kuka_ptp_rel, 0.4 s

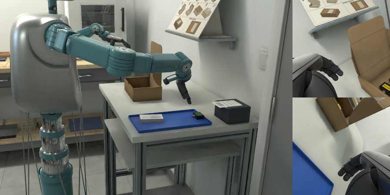R joints 75 58 -77 78 106 -49 -73, 575 -328 1007, 36 -10 -93, 25 97 0, 63, tips 15 7 125, 21 85 126, 4 85 126. L joints 9 65 6 120 86 -55 13, 446 291 1113, 11 -47 -88, -93 27 -26, 80, tips 15 1 124, 21 -94 125, 4 -94 126. Torso joints 383. Base. Camera -84 -1526 1442, 34 89 -30, 93 -35 1

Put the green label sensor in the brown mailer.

R: PTP_REL {A1 0.59, A2 -9.22, A3 4.83, A4 -25.30, A5 8.35, A6 -13.69, A7 -23.98}
L: PTP_REL {A1 -0.13, A2 0.03, A3 0.13, A4 0.13, A5 -0.04, A6 0.01, A7 0.08}
L: GRIP(80.5)
